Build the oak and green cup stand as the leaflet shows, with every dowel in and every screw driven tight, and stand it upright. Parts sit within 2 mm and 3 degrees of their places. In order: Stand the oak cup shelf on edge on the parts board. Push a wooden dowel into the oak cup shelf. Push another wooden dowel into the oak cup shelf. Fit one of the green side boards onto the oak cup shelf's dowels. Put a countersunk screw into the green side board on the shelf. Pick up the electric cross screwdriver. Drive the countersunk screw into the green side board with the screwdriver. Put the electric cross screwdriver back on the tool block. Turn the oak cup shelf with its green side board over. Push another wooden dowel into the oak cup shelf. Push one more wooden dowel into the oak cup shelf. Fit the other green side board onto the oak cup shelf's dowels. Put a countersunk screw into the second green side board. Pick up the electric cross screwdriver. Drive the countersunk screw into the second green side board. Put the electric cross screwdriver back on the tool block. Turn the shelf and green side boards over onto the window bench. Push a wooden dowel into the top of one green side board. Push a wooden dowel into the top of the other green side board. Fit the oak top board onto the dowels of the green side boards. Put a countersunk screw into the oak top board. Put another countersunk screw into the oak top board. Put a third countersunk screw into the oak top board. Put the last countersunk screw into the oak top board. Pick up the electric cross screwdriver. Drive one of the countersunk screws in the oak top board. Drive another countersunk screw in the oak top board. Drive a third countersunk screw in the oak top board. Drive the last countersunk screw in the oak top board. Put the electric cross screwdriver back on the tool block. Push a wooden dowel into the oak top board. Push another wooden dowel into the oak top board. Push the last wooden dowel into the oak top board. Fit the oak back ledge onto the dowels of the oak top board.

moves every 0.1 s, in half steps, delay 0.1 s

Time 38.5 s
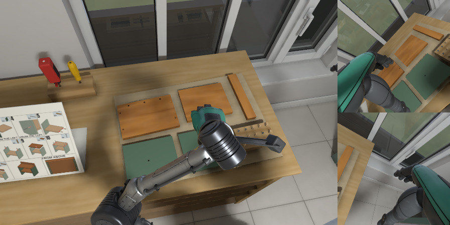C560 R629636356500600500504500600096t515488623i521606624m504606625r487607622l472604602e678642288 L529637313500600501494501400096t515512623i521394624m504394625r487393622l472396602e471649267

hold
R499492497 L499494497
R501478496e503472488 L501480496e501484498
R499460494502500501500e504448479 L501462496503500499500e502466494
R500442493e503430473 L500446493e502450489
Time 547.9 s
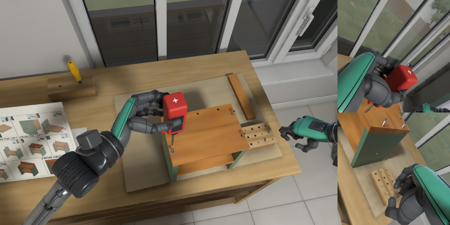C560 R600672323500600500425500567009t517529606i518565608m507543574r490541566l479539559e651647235 L504607313595524520520505402037t519481625i521429626m504430625r487431622l472435609e414636220

L501510498
hold
hold
hold
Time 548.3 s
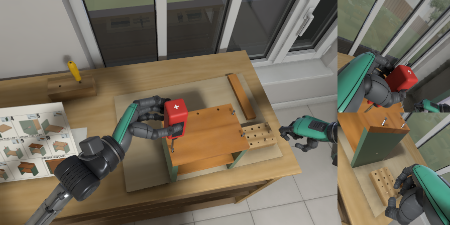C560 R600672323500600500425500567009t517529606i518565608m507543574r490541566l479539559e651647235 L504610312595524519519505402037t519481625i521429626m504430625r487431621l472434609e413635218

hold
L501502503
L502506504
L501508506
L502508504
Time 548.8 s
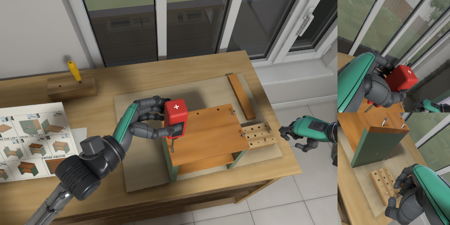C560 R600672323500600500425500567009t517529606i518565608m507543574r490541566l479539559e651647235 L504611312595524519519505402037t519481625i521429626m504430625r487431621l472434609e413635218

L501510503
L500510500
L500510500
L501510498
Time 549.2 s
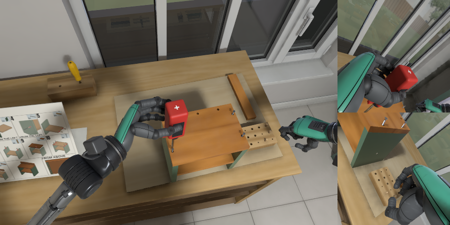C560 R600672323500600500425500567009t517529606i518565608m507543574r490541566l479539559e651647235 L504613313595524519519505402037t519481625i521429626m504430625r487431621l472434609e413636218

hold
L500506500
hold
hold
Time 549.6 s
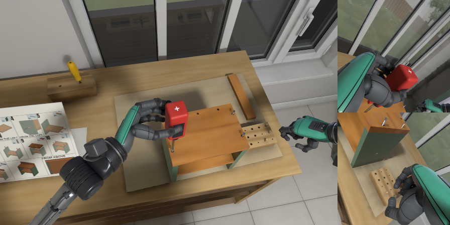C560 R600672323500600500425500567009t517529606i518565608m507543574r490541566l479539559e651647235 L504614313595524519519506402037t520481625i521429626m504430625r487431621l472434609e413635218

hold
hold
hold
hold
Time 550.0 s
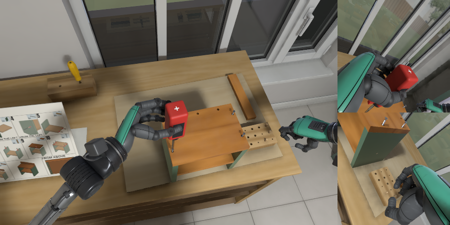C560 R600672323500600500425500567009t517529606i518565608m507543574r490541566l479539559e651647235 L504614313595524519519505402037t520481625i521429626m504430625r487431621l472434609e413635218

hold
hold
hold
hold
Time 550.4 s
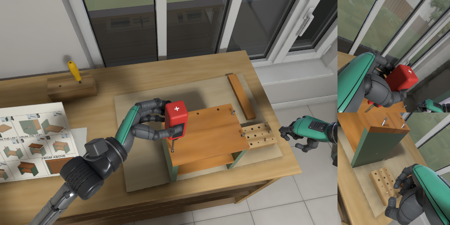C560 R600672323500600500425500567009t517529606i518565608m507543574r490541566l479539559e651647235 L504614313595524520519505402037t520481625i521429626m504430625r487431621l472434609e413635217

hold
hold
hold
hold
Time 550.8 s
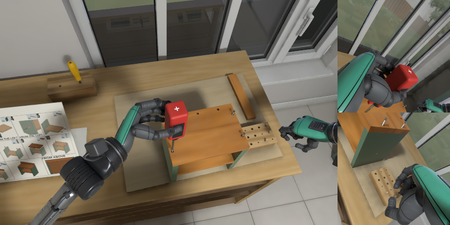C560 R600672323500600500425500567009t517529606i518565608m507543574r490541566l479539559e651647235 L504615313595524520519505402037t520481625i521429626m504430625r487431621l472434609e413635217

hold
hold
hold
hold
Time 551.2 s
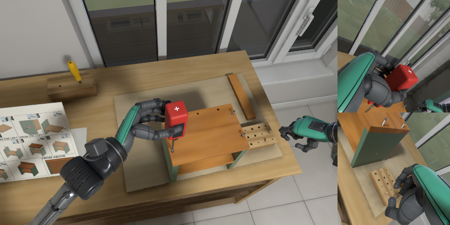C560 R600672323500600500425500567009t517529606i518565608m507543574r490541566l479539559e651647235 L504615313595524520519505402037t520481625i521429626m504430625r487431621l472434609e413635217

Lt499483496i499510497m501505498r501500500
hold
Lt499478495i499513497m501507498r500501500l500501500
L500506500t500474494i499514497m500508498
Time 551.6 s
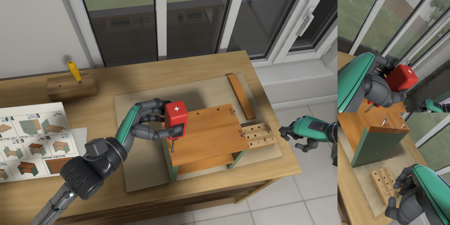C560 R600672323500600500425500567009t517529606i518565608m507543574r490541566l479539559e651647235 L504615313595524519519505402037t520481625i521429625m504430625r488431621l472434609e413635217

L500510500i499515497
L500512500r500502500
L501512498
L502514501t498476494m500509497
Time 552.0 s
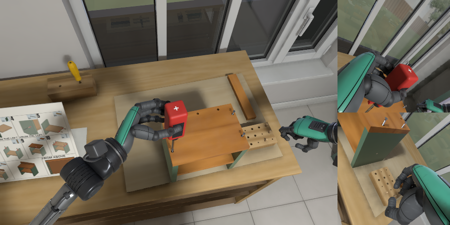C560 R600672323500600500425500567009t517529606i518565608m507543574r490541566l479539559e651647235 L504615313595524520519506402036t521480625i521428626m504429625r487431621l472435609e413635217

L502516501r500503499
L502516501
L502518501
hold
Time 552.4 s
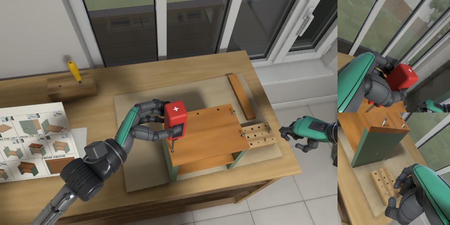C560 R600672323500600500425500567009t517529606i518565608m507543574r490541566l479539559e651647235 L504615313595523520519507402036t521480625i521428626m505430625r487431621l472435609e413635216

hold
Lt496476493i499516496r500502500
hold
Lt497469491i499519495m500510497
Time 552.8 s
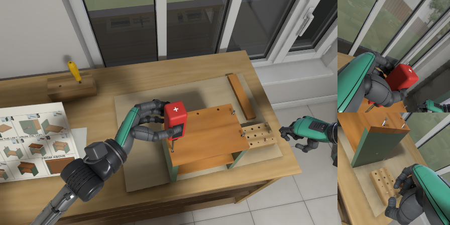C560 R600672323500600500425500567009t517529606i518565608m507543574r490541566l479539559e651647235 L504615313595523520519507402036t521480625i521428626m505430625r487431621l472435609e413635216

L502520501t498463487i499522493m500512496r501504499
L503524502t498462487i499523493
hold
L503524502t498462486m500511497
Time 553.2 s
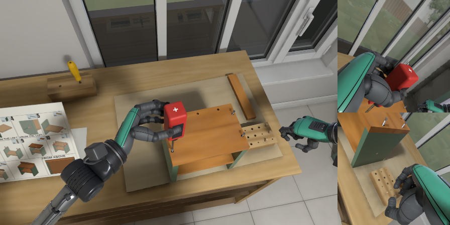C560 R600672323500600500425500567009t517529606i518565608m507543574r490541566l479539559e651647235 L504616313595523520519507402036t522480625i521429626m505430625r488432621l472435609e412635216

hold
hold
L503522502
L503522502
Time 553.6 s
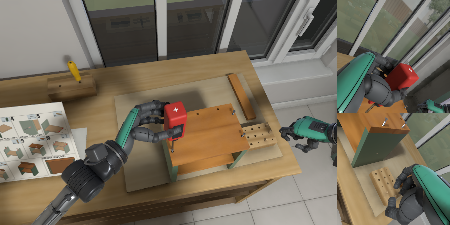C560 R600672323500600500425500567009t517529606i518565608m507543574r490541566l479539559e651647235 L504616313595523521519508402036t522479625i521428626m505430625r488432621l472435609e412634216

L503522502
L503522502
L503522502
hold
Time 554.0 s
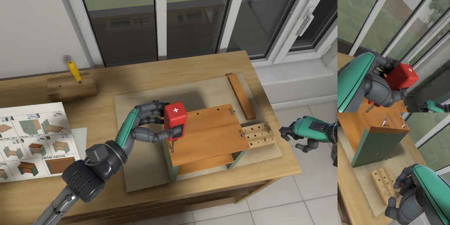C560 R600672323500600500425500567009t517529606i518565608m507543574r490541566l479539559e651647235 L504617313595523521519508402036t522479625i521428626m505430625r488432621l472435609e412634216

L503522502
hold
L503522502
hold
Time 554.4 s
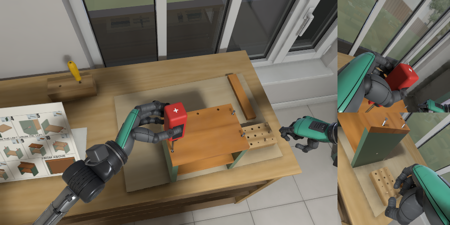C560 R600672323500600500425500567009t517529606i518565608m507543574r490541566l479539559e651647235 L504617313595523521519508402036t522479625i521428626m505430625r488432621l472435609e412634215

L503522502
hold
L503522502
hold
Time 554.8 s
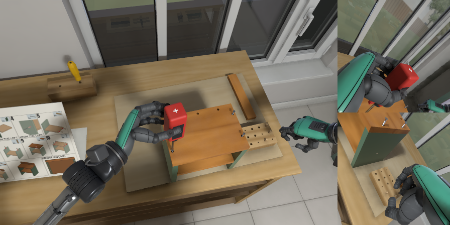C560 R600672323500600500425500567009t517529606i518565608m507543574r490541566l479539559e651647235 L504617313595523521520508402036t522479625i521428626m505430625r488432621l472435609e412634215

L503522502
hold
hold
L503524502
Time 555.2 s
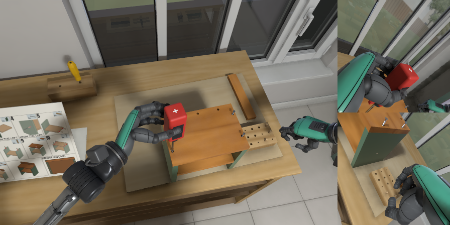C560 R600672323500600500425500567009t517529606i518565608m507543574r490541566l479539559e651647235 L504617313595523521520508402036t522479625i521428626m505430625r488432621l472435609e412634215

L503528502t499455480i499527491m499514495r500505499
L503530502t499453478i499528490
Lt499453478
L505530503t499453478i500529490r500506499
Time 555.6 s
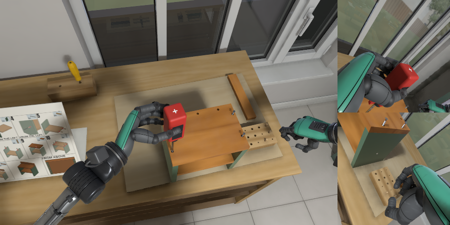C560 R600672323500600500425500567009t517529606i518565608m507543574r490541566l479539559e651647235 L504618313595523521520508402035t523479625i521428626m505430625r488432621l472435609e412634215

hold
hold
hold
L503526502
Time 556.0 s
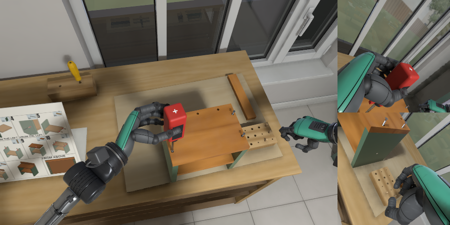C560 R600672323500600500425500567009t517529606i518565608m507543574r490541566l479539559e651647235 L504619313595523521520508402035t524479624i523428626m504430625r488432621l472435609e412634214

hold
L505526503
L506526502
hold
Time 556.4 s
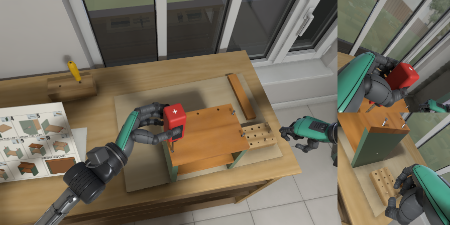C560 R600672323500600500425500567009t517529606i518565608m507543574r490541566l479539559e651647235 L504619313595523521520508402035t524479624i524428626m504430625r488432621l472435609e412634214

L505526503
L505526503
hold
L503526502
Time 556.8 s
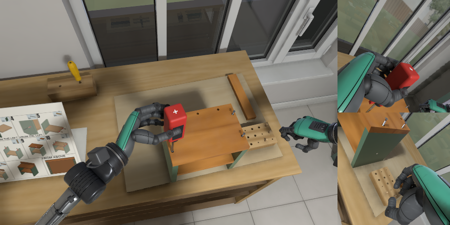C560 R600672323500600500425500567009t517529606i518565608m507543574r490541566l479539559e651647235 L504619313595523521520508402035t525479624i524428626m504430625r488432621l472435609e412634214

hold
hold
L506526502
hold
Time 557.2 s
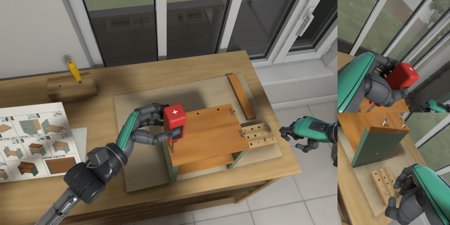C560 R600672323500600500425500567009t517529606i518565608m507543574r490541566l479539559e651647235 L504619313595523521520508402035t525479624i524428626m504430625r488432621l472435609e412634214

L505526503
L505528503
hold
hold
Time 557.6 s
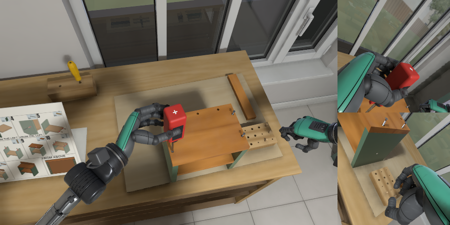C560 R600672323500600500425500567009t517529606i518565608m507543574r490541566l479539559e651647235 L504620313595523521520508402035t525479624i524428626m504430625r488432621l472435609e412634214

hold
hold
L506528502
hold
